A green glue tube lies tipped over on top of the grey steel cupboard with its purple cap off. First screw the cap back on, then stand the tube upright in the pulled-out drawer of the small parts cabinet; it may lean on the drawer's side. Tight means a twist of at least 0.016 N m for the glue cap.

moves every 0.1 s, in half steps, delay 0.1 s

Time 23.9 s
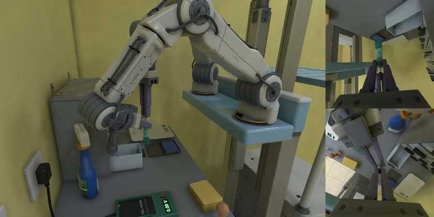C518 R484556405500600500432500573008e524463459 L484565405533547582407500537017e512484376

R500512500500504500500
R500506500500524500500
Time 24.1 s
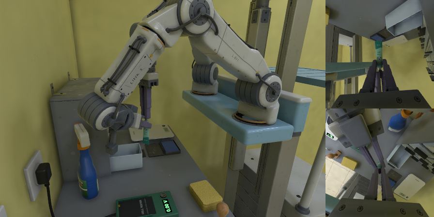C518 R484558405500600500432500573008e523463459 L484565405533547582407500537017e512484376

R500504500500550500500
R500502500500586500500
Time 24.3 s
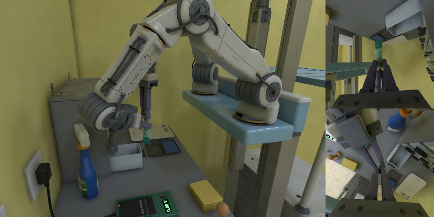C518 R484558405500600500436500577008e523463459 L484565405533547582407500537017e512484376

R500502500500616500500
R500502500500636500500
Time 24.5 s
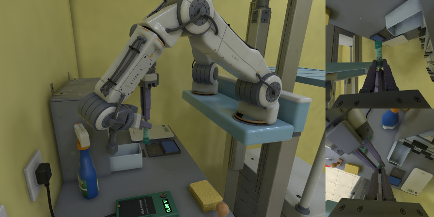C518 R484558405500600500462500592008e523463459 L484565405533547582407500537017e512484376

R500502500500646500500
R500502500500650500500
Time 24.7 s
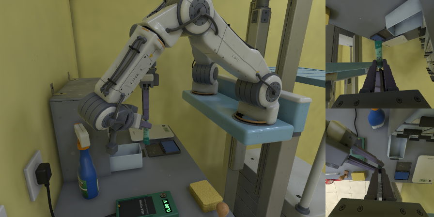C518 R484558405500600500488500599008e523463459 L484565405533547582407500537017e512484376

R500502500500652500500
R500502500500652500500
